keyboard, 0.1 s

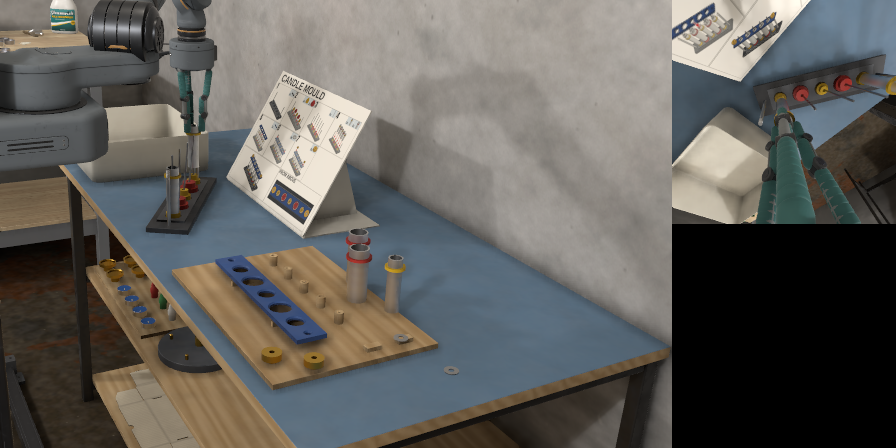R -307 534 1949, 1 100 0, 46 -1 -89, 24. Base. Camera 693, 2 37 93, 100 -5 0

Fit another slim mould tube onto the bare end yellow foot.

> f6 x9
